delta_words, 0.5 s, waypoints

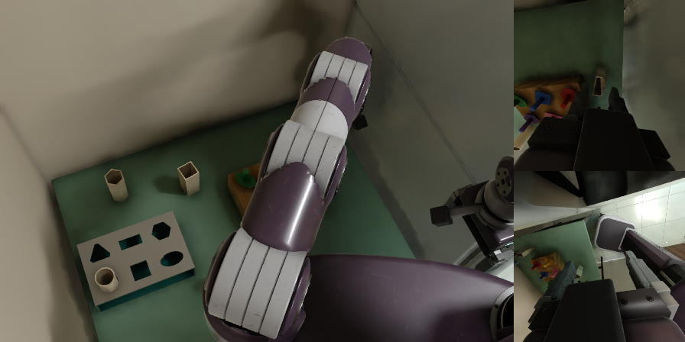R 383 862 343, 0 100 0, 35 0 -94, 94. L 221 1061 696, 0 100 0, 99 0 11, 39. Base. Camera 1175, 5 88 47, 100 -5 0

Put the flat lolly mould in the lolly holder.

R right 0 tipaway 0 L down 42 B500500500
